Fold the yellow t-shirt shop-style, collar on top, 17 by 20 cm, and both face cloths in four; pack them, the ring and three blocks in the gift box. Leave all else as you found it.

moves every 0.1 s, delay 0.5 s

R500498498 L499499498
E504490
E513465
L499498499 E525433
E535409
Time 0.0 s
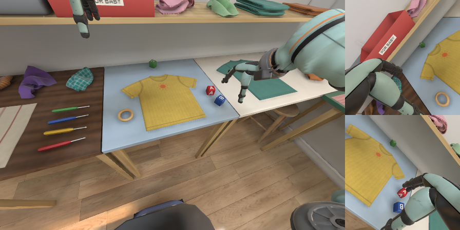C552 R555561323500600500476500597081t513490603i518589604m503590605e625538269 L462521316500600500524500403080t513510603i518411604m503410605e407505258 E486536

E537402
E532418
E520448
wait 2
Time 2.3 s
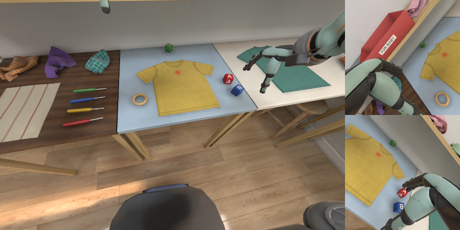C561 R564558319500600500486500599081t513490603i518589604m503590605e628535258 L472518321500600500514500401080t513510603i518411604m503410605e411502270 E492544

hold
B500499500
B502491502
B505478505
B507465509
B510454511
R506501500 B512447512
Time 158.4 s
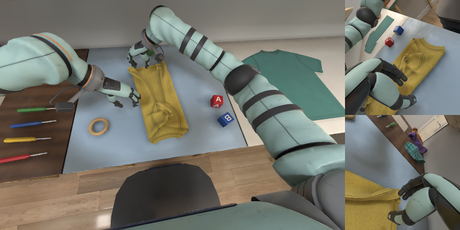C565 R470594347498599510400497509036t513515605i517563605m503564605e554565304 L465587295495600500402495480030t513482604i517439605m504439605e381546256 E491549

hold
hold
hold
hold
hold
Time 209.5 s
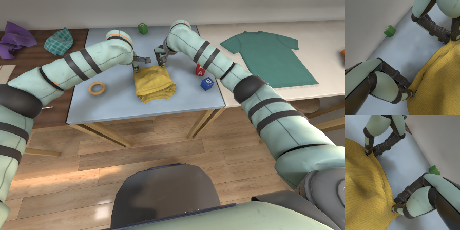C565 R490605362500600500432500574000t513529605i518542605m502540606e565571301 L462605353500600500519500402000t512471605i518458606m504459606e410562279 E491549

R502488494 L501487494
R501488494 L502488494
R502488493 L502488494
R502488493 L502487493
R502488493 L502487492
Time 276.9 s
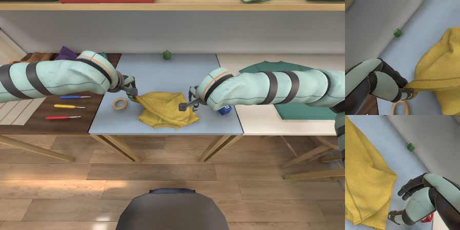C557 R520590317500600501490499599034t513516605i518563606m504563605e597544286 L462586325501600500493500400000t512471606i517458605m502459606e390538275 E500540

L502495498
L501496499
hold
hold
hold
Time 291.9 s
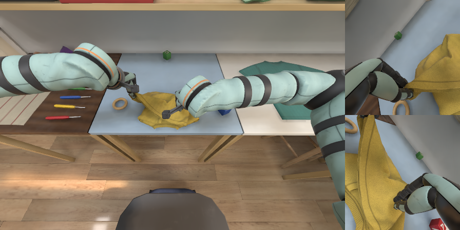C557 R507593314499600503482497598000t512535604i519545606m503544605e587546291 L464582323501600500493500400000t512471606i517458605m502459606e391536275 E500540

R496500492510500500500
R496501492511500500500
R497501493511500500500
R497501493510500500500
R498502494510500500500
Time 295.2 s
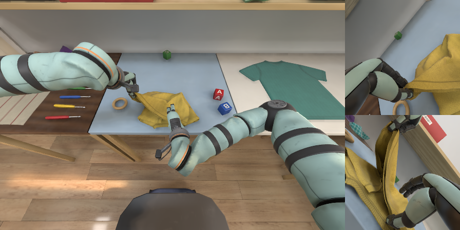C557 R500604311499579561482439577050t513509604i518570605m504571605e574570291 L464582323501600500493500400000t512471606i517458605m502459606e391536275 E500540

hold
hold
Rt500506500i500495500m500495500
hold
Ri500495500m500495500
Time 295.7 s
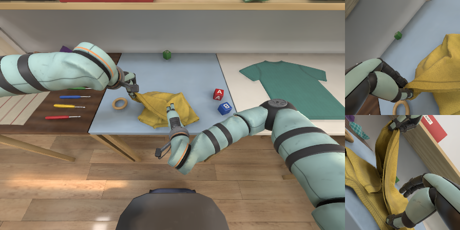C557 R500604312499579561481440577050t513509604i518570605m504571605e573570291 L464582323501600500493500400000t512471606i517458605m502459606e391536275 E500540

Rt500504500i500495500m500495500
Rt500504500i500495500m500495500
Ri500495500m500495500
Rt500503500i500495500m500495500
Rt500503500i500495500m500495500
Rt500503500i500495500m500495500
Rt500504500i500495500m500495500
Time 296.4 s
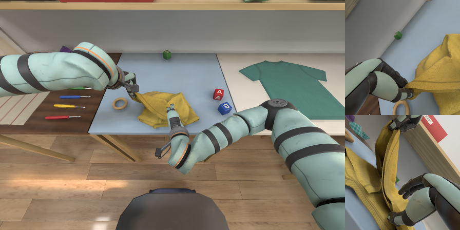C557 R500604312499579561481439577037t513515604i518564605m504564605e573570291 L464582323501600500493500400000t512471606i517458605m502459606e391536275 E500540

Ri500495500m500495500
Rt500504500i500495500m500495500
Rt500504500i500495500m500495500
Rt500504500i500494500m500495500
Rt500504500i500494500m500495500
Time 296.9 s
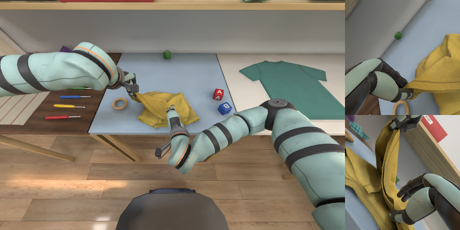C557 R500604312499579561481439577025t513519604i518557605m504557605e573570291 L464582323501600500493500400000t512471606i517458605m502459606e391536275 E500540

Rt500504500i500494500m500495500
Rt500504500i500494500m500495500
Rt500504500i500494499m500494500
Rt500504500i500493498m500494499
Rt500505500m500494499
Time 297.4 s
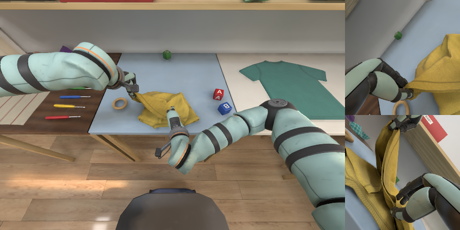C557 R500604312499579561481439577013t513524604i518549606m504549605e573570291 L464582323501600500493500400000t512471606i517458605m502459606e391536275 E500540

Rt500505500
Rt500507500
Rt500506498i499498499
Rt501514495i499492497m500496498
Rt502521491i498487494m501493496
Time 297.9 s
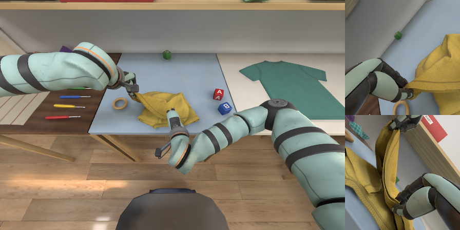C557 R500604312499579561481439577001t513528605i518542605m504542606e573570291 L464582323501600500493500400000t512471606i517458605m502459606e391536275 E500540

Rt502523491i498486494m501492496
Rt502522491
hold
hold
hold
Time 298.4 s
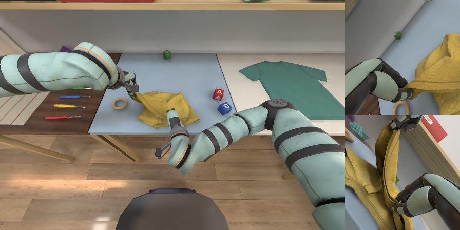C557 R500604312499579561481439577000t513530605i518542605m503540605e573570291 L464582323501600500493500400000t512471606i517458605m502459606e391536275 E500540

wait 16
R501497499
R501495500499500500500
R501493502497500500500 L501498500
R502491503496500500500
R502490504496499500500 L500498500
R502489504496499500500e504481504 L500498500
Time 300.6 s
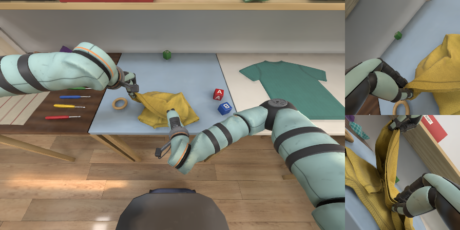C557 R500604312499579561481439577000t514530605i519540605m506539606e574570291 L464582323501600500493500400000t512471606i517458605m502459606e391536275 E500540

R502489504496500499500 L501499501
R502489504495500499500
R502489504495499500500 L500498500
R503489504496499500500
R502489503496500500500 L501498500
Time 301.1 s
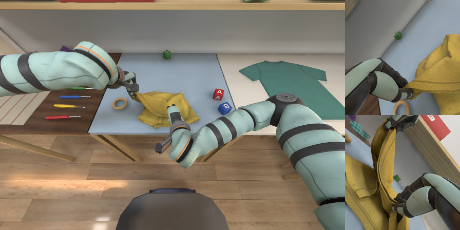C557 R500600314499582557481444581000t514530605i519540605m506539606e575565292 L464582324501600500493500400000t512471606i517458605m502459606e391536275 E500540

R502489503496500500500
R502490504496499499500 L500498500
R502490503496499499500 L500498500
R502492502497500500500e503488500 L501498500
R501494501498500500500
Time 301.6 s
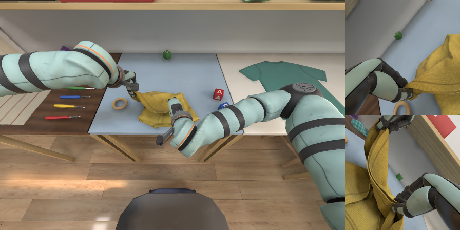C557 R501595316499587548480452586000t514530605i519540605m506539606e578556293 L464582325501600500493500400000t512471606i517458605m502459606e391536275 E500540

R500496500
L500499499
hold
hold
hold
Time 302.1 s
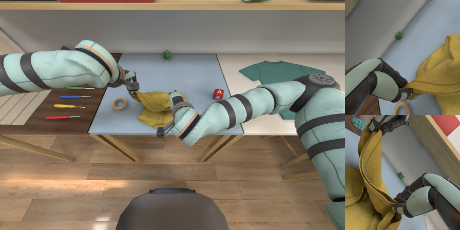C557 R502592318500590543478458588000t514530605i519540605m506539606e580550293 L464582325501600500493500400000t512471606i517458605m502459606e391536276 E500540

R502495501499500500500 L500497500
R503492503498500500500 L500497501501500501500
R504489505497501501500 L500497502503500501500
R505487507496501501500 L500497503503500500500
R505486509496501500500 L500497504503500500500
R505486511496501500500 L500498505504500500500
R505488511495501501500 L500498506504500500500
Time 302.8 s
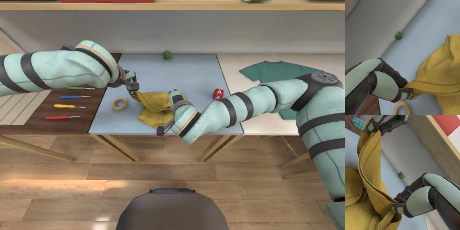C557 R502590319500591542478459589000t514530605i519540605m506539606e581549293 L464582325500600500493500400000t512471606i517458605m502459606e391536276 E500540

R505491511495501501500 L500498506503500500500
R505494512495501500500 L500498506503500501500
R505496512496501500500 L500498506504500501500
R504498512497501500500 L500500506505500500500
R504500512497501501500 L500502507505500500500
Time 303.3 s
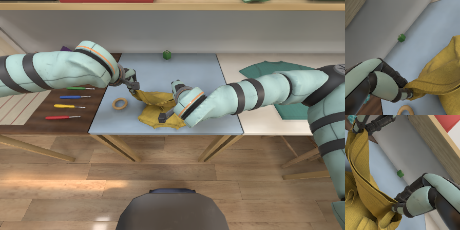C557 R504584324500594534480466592000t514530605i519540605m506539606e584543292 L463581328500600506493506400000t512471606i517458605m502459606e391537276 E500540

R504503512497502501500 L500505508504500500500
R504505512498502500500 L500508508504500500500
R503506512498501500500 L500509508504500500500
R503507511498501500500 L499509507504500500500
R503506508 L500507506503500500500
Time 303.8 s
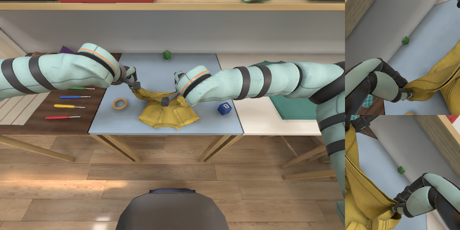C557 R507583331500597526482474595000t514530605i519540605m506539606e586542291 L463582333499599513493513401000t512471606i517458605m502459606e391539276 E500540

R502504505499500501500 L500505504502500500500
R501502502
hold
hold
hold
